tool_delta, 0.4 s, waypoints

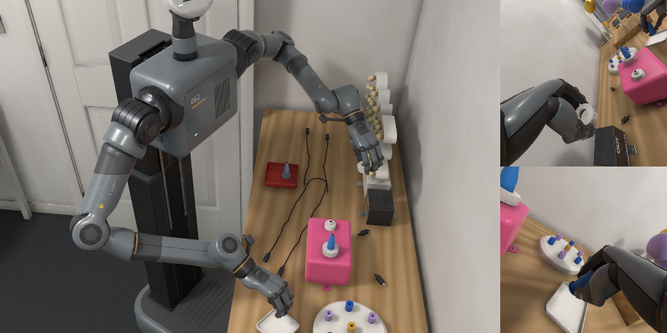R 85 1203 813, 31 93 -20, 78 -36 -52, 14, tips 16 29 124, 25 62 124, 6 58 124, -13 54 121. L 359 1060 1225, 25 95 -19, -28 25 93, 36, tips 17 -21 124, 26 -75 125, 6 -73 124, -14 -68 121. Base. Camera 1284, 0 66 75, 100 0 0

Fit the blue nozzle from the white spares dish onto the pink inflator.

R617525422500510473487t501507498i500495498m500498500r500500500 L500500500500500500485t503479495i499515497m500506499r500500500 B500500500
